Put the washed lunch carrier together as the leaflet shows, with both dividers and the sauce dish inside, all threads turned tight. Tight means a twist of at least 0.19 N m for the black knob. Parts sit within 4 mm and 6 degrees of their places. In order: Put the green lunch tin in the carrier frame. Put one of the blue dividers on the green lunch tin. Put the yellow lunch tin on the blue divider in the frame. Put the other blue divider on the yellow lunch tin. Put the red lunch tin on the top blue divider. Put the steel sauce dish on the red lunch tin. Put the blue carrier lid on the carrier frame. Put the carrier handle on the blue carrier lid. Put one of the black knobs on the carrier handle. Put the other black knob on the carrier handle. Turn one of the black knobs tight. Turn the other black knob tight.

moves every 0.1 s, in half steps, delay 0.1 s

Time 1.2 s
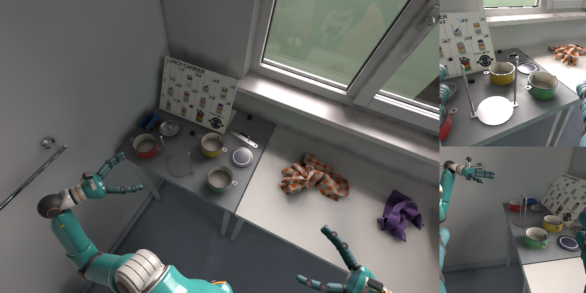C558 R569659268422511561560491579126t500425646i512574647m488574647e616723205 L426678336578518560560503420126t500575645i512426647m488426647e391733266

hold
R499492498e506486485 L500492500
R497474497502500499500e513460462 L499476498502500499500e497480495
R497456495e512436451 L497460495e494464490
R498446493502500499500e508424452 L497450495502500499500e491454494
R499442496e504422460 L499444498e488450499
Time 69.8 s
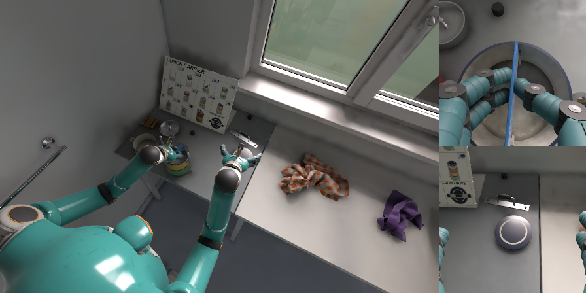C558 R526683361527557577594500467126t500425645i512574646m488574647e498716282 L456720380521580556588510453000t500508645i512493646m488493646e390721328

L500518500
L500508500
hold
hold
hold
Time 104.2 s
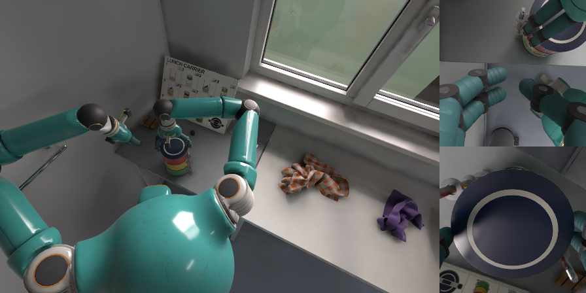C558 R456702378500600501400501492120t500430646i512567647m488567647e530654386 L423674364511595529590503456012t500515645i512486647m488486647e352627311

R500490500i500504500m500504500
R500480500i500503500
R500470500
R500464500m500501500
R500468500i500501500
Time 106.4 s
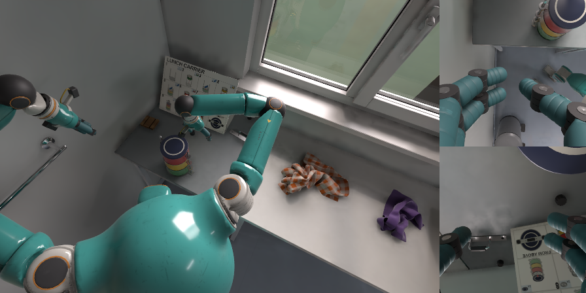C558 R487697394517595525425496566070t500451646i512539647m488537646e553643377 L396638352511595529590503456012t500515645i512486647m488486647e343616289

R557530528532556504500t500509500i500488500m500489500 L473462488
R557532526531554506500t500509500i500495500m500495500 L487482494
R557530526533552508500t500512500i500495500m500496500
R559532526535552511500t500512500i500496500
R557534524537550513500t500508500i500499500m500500501 L502500502502500500500
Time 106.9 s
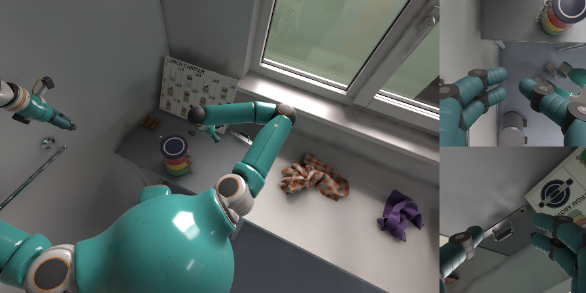C558 R501704401527587540463471588047t500463646i512528647m488526646e560646374 L391631349511595529590503456012t500515645i512486647m488486647e342615287

R560536522538548515500t500507498i500492498m500493499
R562536522538546515500t500504500i500499500m500499500 L500502500
R566536523538544517500t500507499i500495499m500495499e529510476
R568538523538542517500t500513497i500491498m500492498e529508476
R566538521536538517500t500500501i500502500m500502500
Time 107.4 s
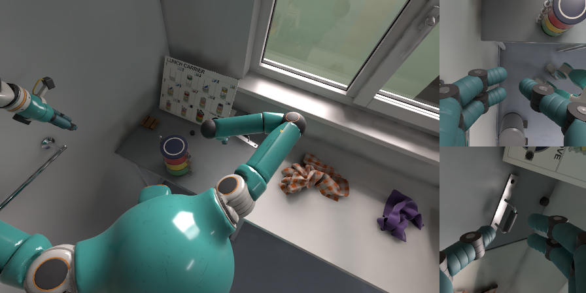C558 R519714408537575554509439579031t500474645i512523646m488522646e568650368 L391631349511595529590504456012t500515645i512486647m488486647e342615287

R564536520534532517500t500497501i500504501
R550526517524522513500
R535516513517514508500
R517508506
R504504501502502500500t500499500
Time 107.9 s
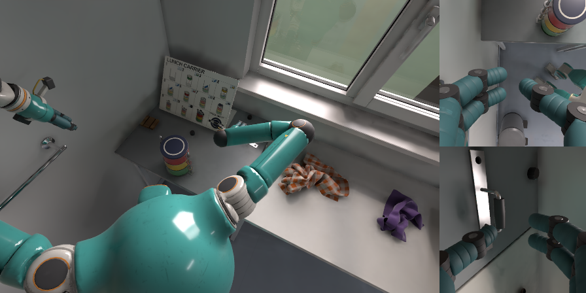C558 R534722413544564563536424553032t500475645i512524647m488524646e575652362 L391631349511595529590504456012t500515645i512486647m488486647e342615286

R500500500
hold
R500502500
R501512504
R505526507500502502500
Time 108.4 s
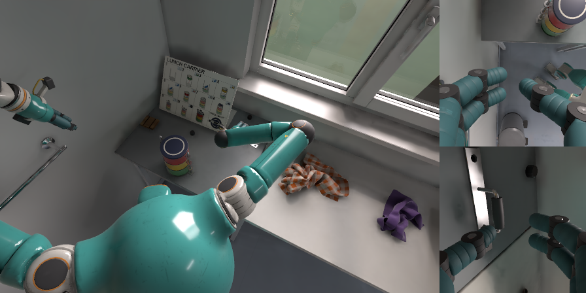C558 R534723414544564563537423553033t500474645i512524647m488524646e575653362 L391631349511595529590504456012t500515645i512486647m488486647e342615286

R511540511
R512546516500502500500
R514540516
R514530518
R512522518
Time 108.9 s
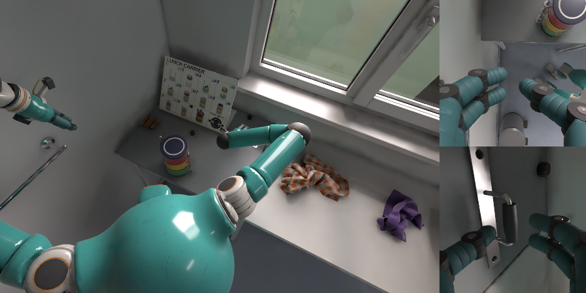C558 R538734418545565562538424552033t500474645i512524647m488524646e574658363 L391631350511595529590504456012t500515645i512486647m488486647e342615286

R510516515
R507508509
hold
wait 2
Rt500505500i500495500m500496500
hold
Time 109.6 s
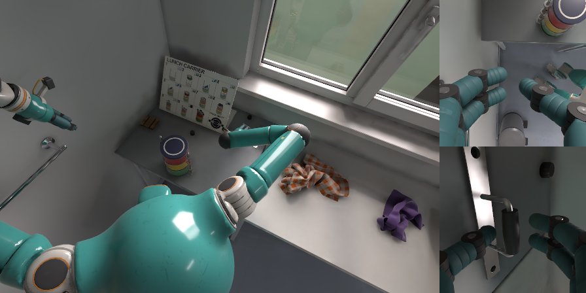C558 R539736420545565562538424552032t500475645i512524647m488524646e574659363 L391631349511595529590504456012t500515645i512486647m488486647e342615286

Rt500505500i500495500m500496500
Rt500505500i500495500m500496500
Rt500505500i500495500m500496500
Rt500505500i500495500m500496500
Rt500500499i500495500m500496500
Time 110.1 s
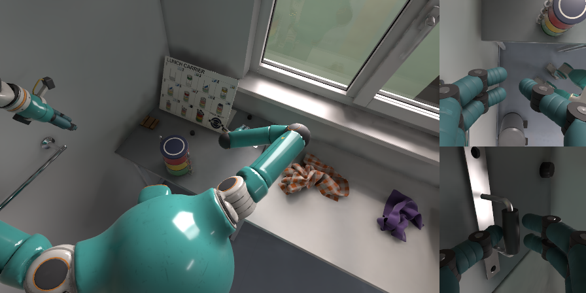C558 R539736420545565562538424552018t500482646i512517647m488518646e574659363 L391631349511595529590504456012t500515645i512486647m488486647e342615286

Rt500499500i500495500m500496500
Ri500500499m500496501
Ri500501500m500496500
R500502500m500495500
Rt500504498i500497499m500497498
Rt500513495i500490496m500491496
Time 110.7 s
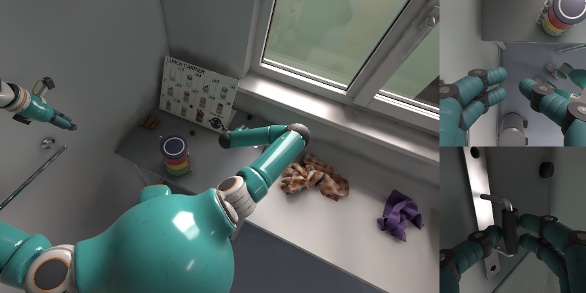C558 R539736420545565562538424552016t500481646i512515647m488513647e574659363 L391631349511595529590504456012t500515645i512486647m488486647e342615286

Rt500520492i500485494m500486494
R500492500t500521491i500485494m500484493
R500476500i500485494
R497458496
R494446483
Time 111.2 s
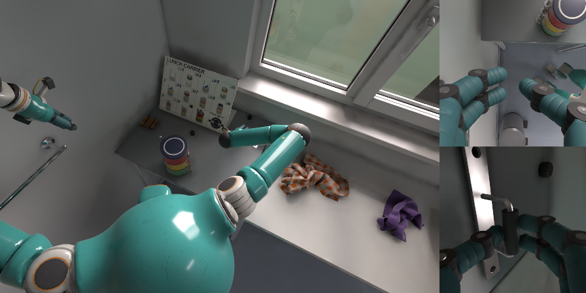C558 R539733420545565562538424552012t500484645i512512646m488512646e575657362 L391631350511595529590504456012t500515645i512486647m488486647e342615286

R484436470
R469426460
R453424458
R438428462500500498500
R430434467500498498500
